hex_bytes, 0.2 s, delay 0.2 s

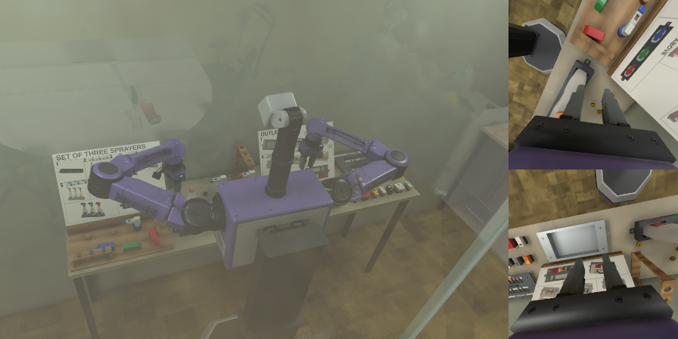R 365 1087 1323, 0 100 1, -93 0 -37, 34. L -191 1138 1155, 0 100 1, -68 -1 73, 34. Base. Camera 1361, 8 65 76, 99 -12 0

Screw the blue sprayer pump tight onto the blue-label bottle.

800800800800800800A398899248ED7FA807263A30800800800
